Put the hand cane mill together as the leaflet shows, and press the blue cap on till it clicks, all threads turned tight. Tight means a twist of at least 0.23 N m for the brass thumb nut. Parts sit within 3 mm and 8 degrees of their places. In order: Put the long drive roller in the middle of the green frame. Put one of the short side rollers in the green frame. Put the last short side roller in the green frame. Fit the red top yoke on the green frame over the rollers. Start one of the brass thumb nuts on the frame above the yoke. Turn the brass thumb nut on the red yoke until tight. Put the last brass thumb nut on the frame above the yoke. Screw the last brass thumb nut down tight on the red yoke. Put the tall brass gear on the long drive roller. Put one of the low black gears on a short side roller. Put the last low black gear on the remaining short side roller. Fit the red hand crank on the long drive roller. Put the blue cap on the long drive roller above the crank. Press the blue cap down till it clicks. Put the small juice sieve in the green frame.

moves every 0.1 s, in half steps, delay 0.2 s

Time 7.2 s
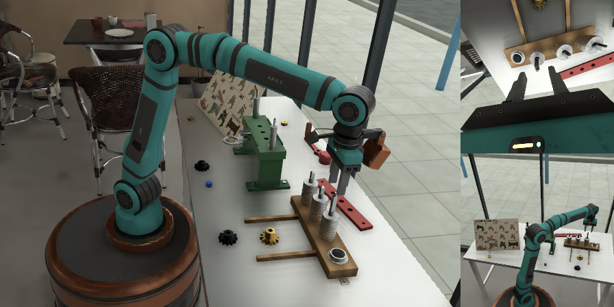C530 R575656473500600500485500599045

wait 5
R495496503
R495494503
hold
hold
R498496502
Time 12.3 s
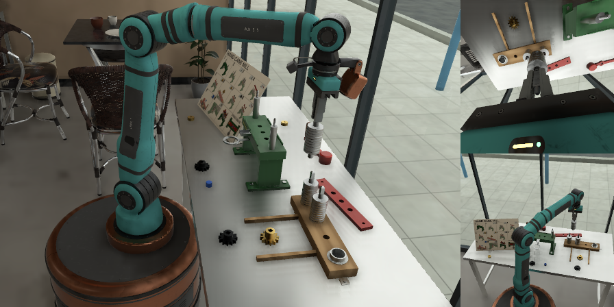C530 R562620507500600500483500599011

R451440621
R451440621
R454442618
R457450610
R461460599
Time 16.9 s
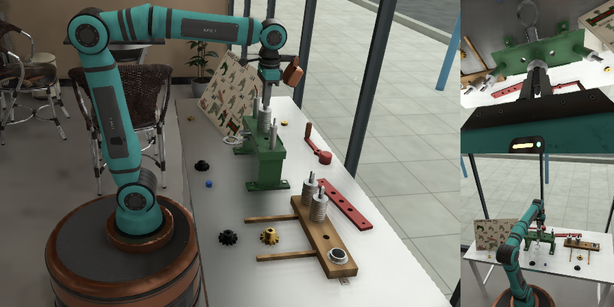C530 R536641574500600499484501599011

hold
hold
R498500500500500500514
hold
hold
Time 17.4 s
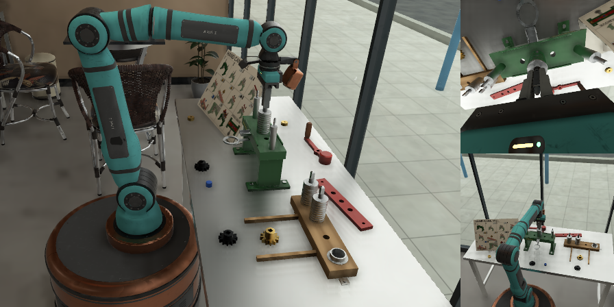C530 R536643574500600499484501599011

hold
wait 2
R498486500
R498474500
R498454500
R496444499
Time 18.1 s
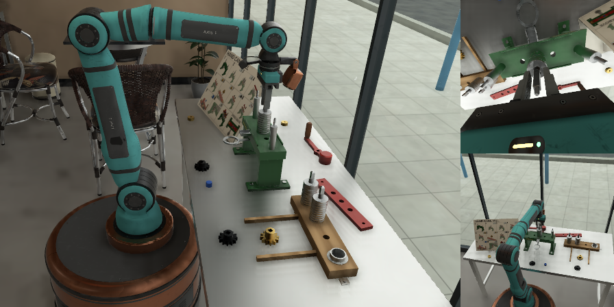C530 R536643574500600499484501599025

R496434499
R498432500500500500520
R498430500
R500430498
R507440483
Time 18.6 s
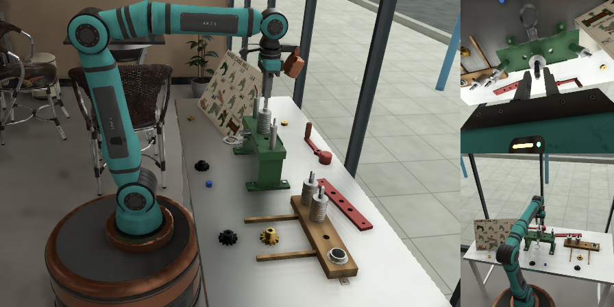C530 R536631574500600500484501599033

R514456464
R527484435
R536506415
R543530399
R545548394
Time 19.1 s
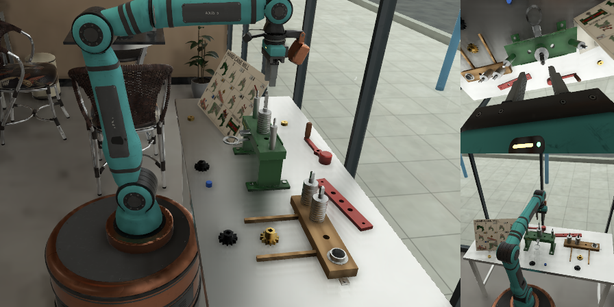C530 R538620569500600500484500599045

R545560394
R545564394
R545566394
R545566394
R545566394
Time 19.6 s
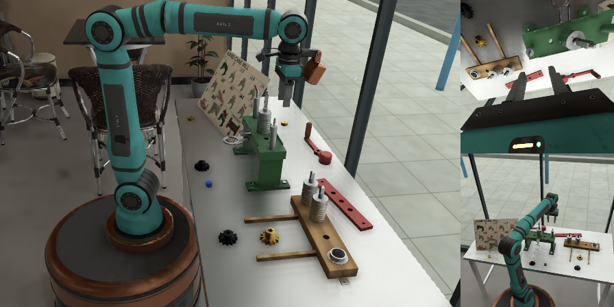C530 R548630547500600500484500599045

R545564394
R545564394
R545564394
R545564396
R543564397
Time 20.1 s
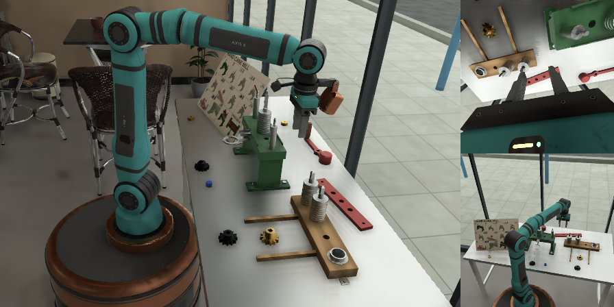C530 R558644524500600500484500599045

R542562401
R539556407
R535548421
R529538436
R519526456
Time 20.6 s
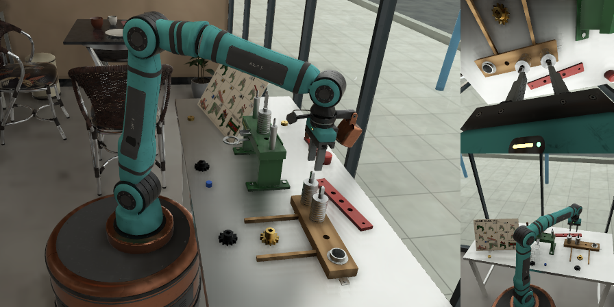C530 R568658502500600500484500599045

R511514471
R504506486
hold
hold
hold
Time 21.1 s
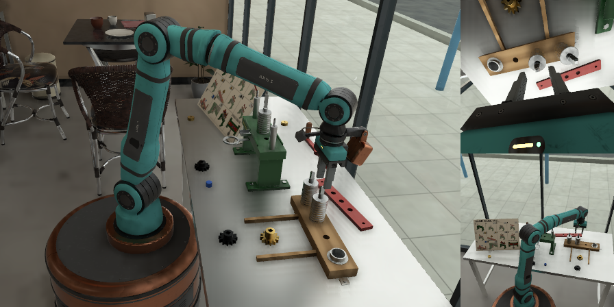C530 R572665492500600500484500599045

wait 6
R497496504
hold
hold
hold
hold
R498506502502498500500
R498518502502496500500
R498534502
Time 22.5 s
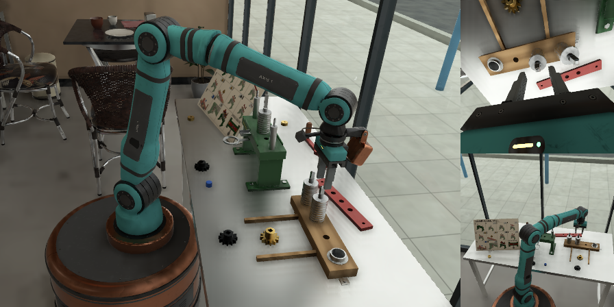C530 R572665493500600500484500599045

R500542502
R498536502500498500500
R498526502
R498512500
hold
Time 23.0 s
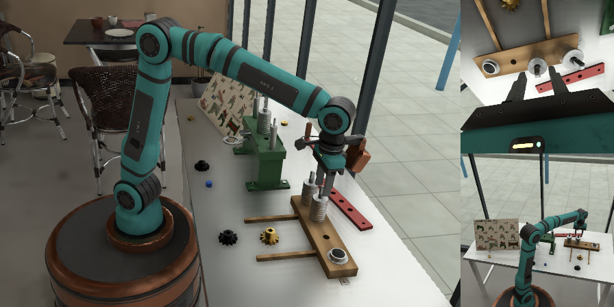C530 R572671493500600501482499598045

hold
R498498502500500500460
R498498502500500500460
R498498502500500500469
hold
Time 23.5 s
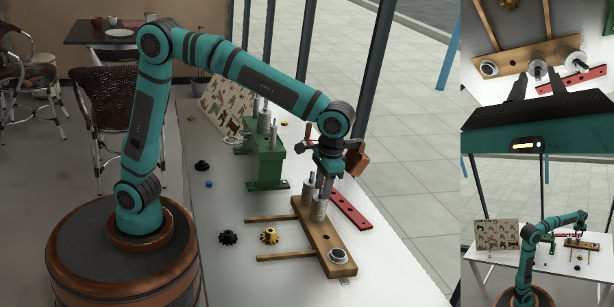C530 R572673492500600501482499598031

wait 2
R498486502
R498472502
R498456502
R498438502498500498500
R497416504
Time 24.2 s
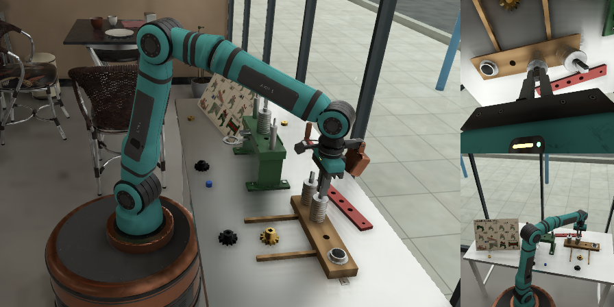C530 R572673492499600501482499598011

R494402509
R487384524500498500500
R478376541500496500500
R474368554500494498500
R470368561498494498500
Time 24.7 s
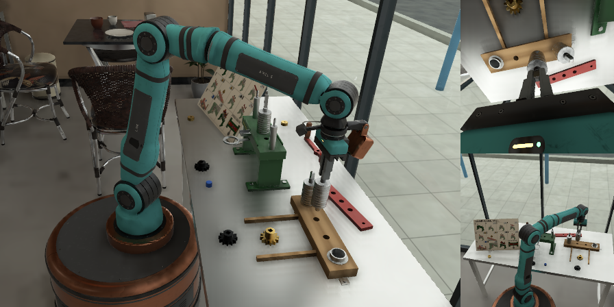C530 R572658494500600500481499598011

R465374570498494498500
R458386579498492500500
R453396592500490498500
R450404599500490498500
R447408604500490498500
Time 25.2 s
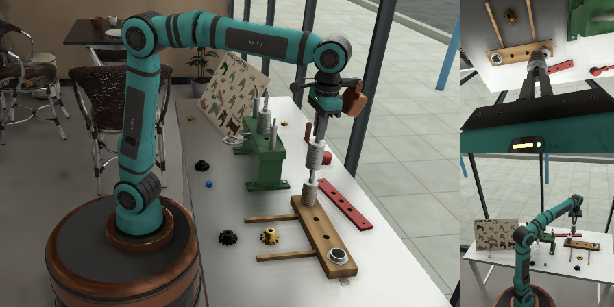C530 R565632507500600500477500597011

R447410604500490500500
R448412604500490500500
R448412603498490499500
R450416597499490497500
R453424592499490497500
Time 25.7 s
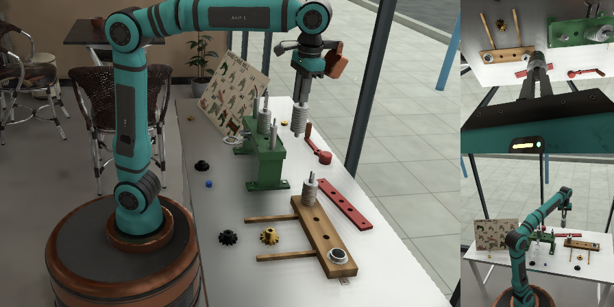C530 R555614528499600501470499595011

R460450579501492498500
R466478570500494500500
R470510561500494500500
R472534556500494500500
R473564552500494500500
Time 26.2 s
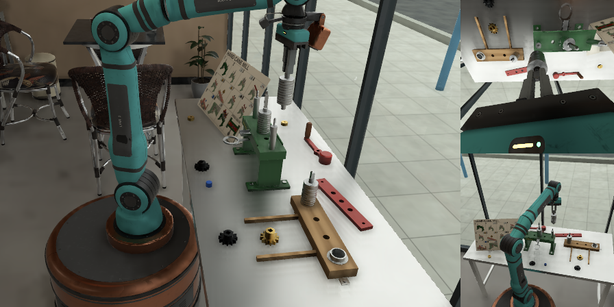C530 R546602546500600500464500593011

R473586550
R473602547500496500500
R476606542500496500500
R481594529
R488578517
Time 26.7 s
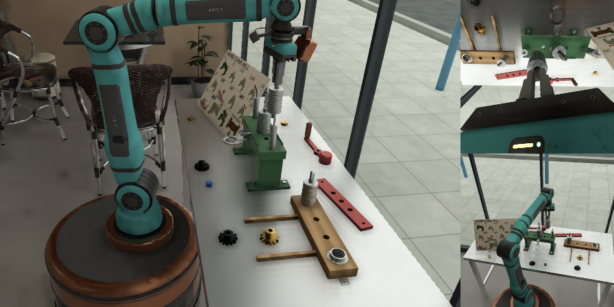C530 R540618557500600500460500592011

R495552506
R497532501
R498512499
hold
hold
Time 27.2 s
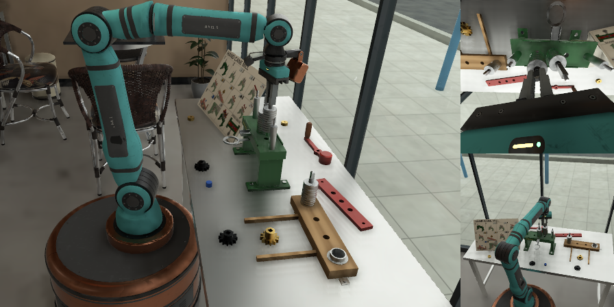C530 R538635561500600500459500591011

hold
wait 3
R498492504
R497492507502500501500
R495496511
R496498509
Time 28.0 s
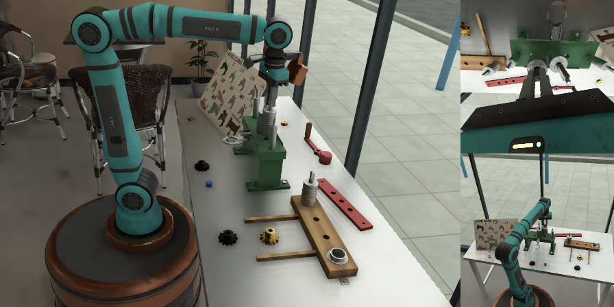C530 R538636561500600500459500591011

R496502505
R497504501
R498506499
R498506499
R497506501
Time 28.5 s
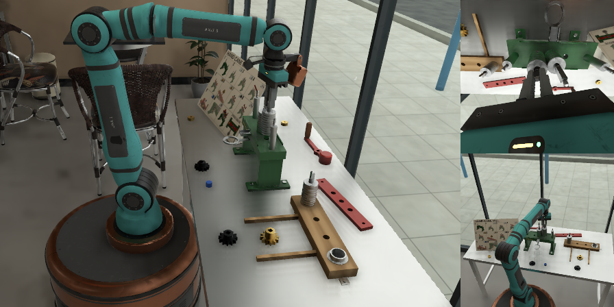C530 R538638563500600501459499591011

R497504501
R497504501
R497504501
R497504501
R497504501
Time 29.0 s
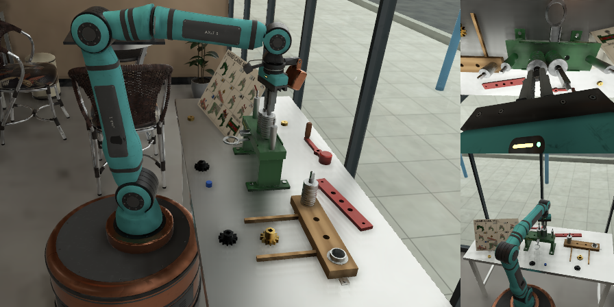C530 R538641562500600500459500591011

R497502501
R497500501
hold
hold
R498500499500500500514
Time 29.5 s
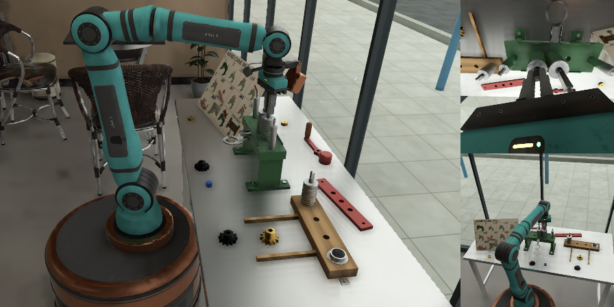C530 R538643562500600500459500591011

hold
hold
R499500502
hold
hold
hold
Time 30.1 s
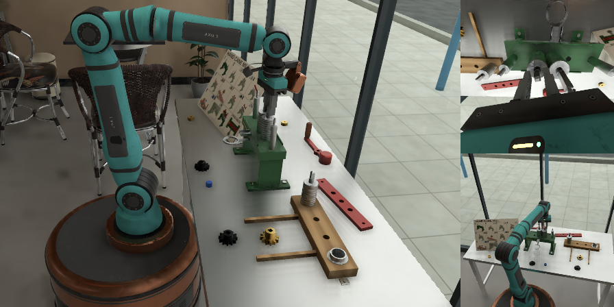C530 R538644562500600500459500591025

R498498499
hold
hold
R499498497
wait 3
R497486501
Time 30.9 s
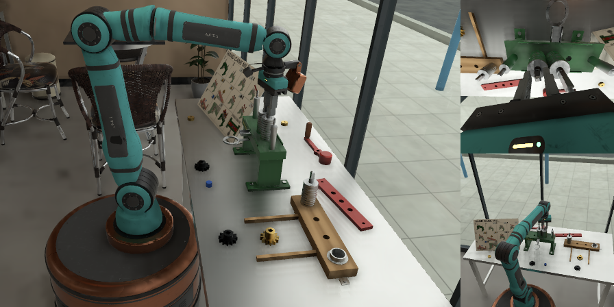C530 R538644562500600500459500591025

R497472501500500500520
R497452501
R498440499
R500436496500498500500
R504442491500494500500
R512460479500484500500
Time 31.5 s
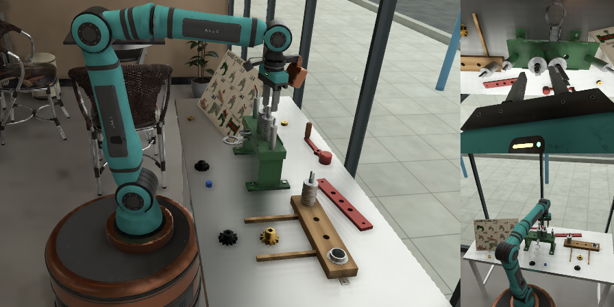C530 R538637562500600500459500591045

R520480467500474500500
R526498452500464500500
R530504446500458500500
R535508439500454500500
R536510440500454500500
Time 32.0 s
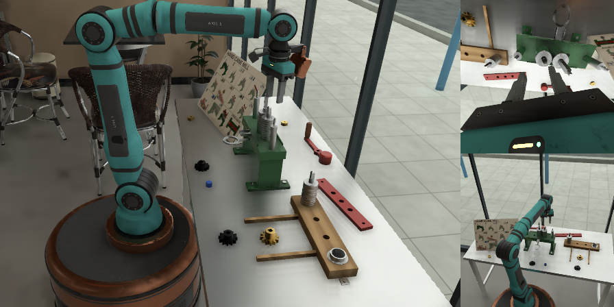C530 R541630557500600500447500585045

R535512438498454499500
R535514440499454499500
R537524439499454499500
R538540439500454500500
R537556438500454500500
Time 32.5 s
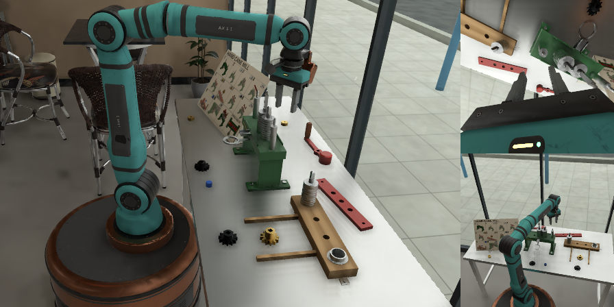C530 R549632544500600500422500562045

R536562439500452500500
R535564440499452498500
R536564440497454499500
R535566440497454499500
R536566439498454500500
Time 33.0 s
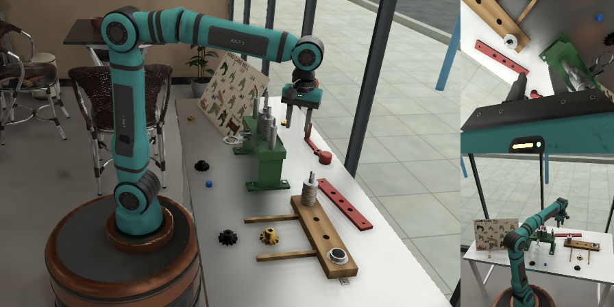C530 R557644531500600501405500532045

R534564443500454500500
R532558446500458500500
R526550455500464500500
R521540462500472500500
R514528473498480500500
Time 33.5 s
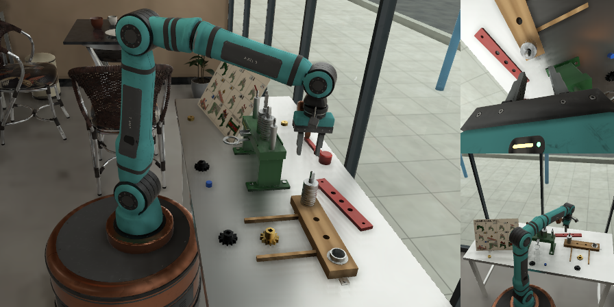C530 R565658518500600501400500498045

R510516483498486498500
hold
hold
R498498502500500500500
hold
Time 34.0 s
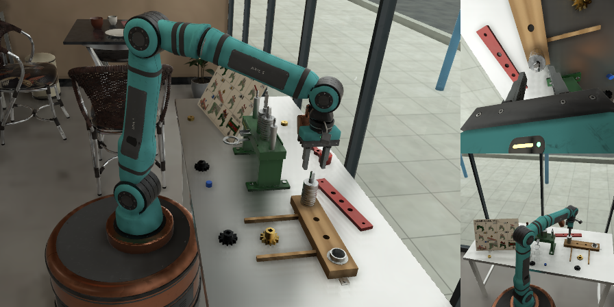C530 R569665512500600500402500482045

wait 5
R497496504
hold
hold
hold
hold
R498506502
R497518504500502500500
R497534504
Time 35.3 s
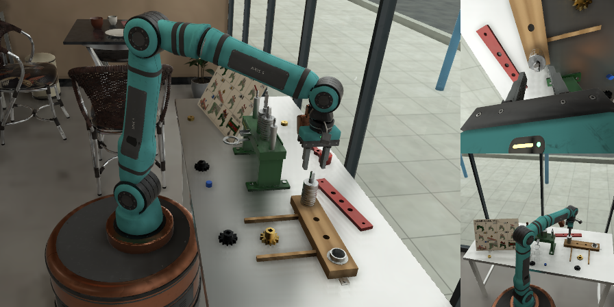C530 R569665513500600500402500482045

R500540502
R500536502
R498526502
hold
hold
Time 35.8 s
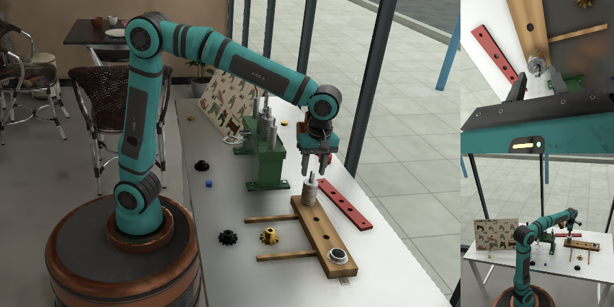C530 R569670513500600500401500483045

hold
R498498502500500500460
R498498502500500500460
R498498502500500500460
R500498502500500500478
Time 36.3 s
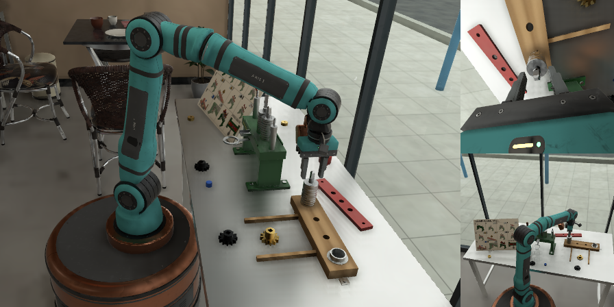C530 R569673513500600500401500483044

hold
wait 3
R498486502
R498474502
R498458502
R498442502
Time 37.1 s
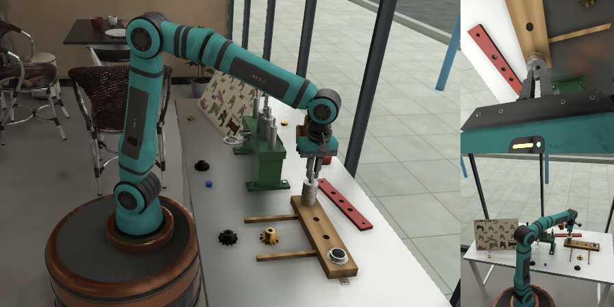C530 R569673513500600500401500483011

R496422501
R495410507
R487398526498498498500
R478394549498496498500
R468390568500494498500
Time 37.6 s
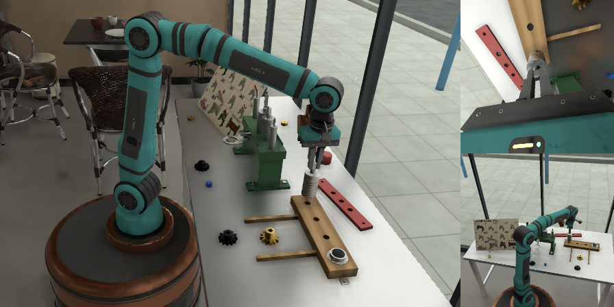C530 R569663513499600501401499483011

R462386575500492498500
R461388576500492500500
R462388578498492500500
R462388580500492500500
R462388579500492498500
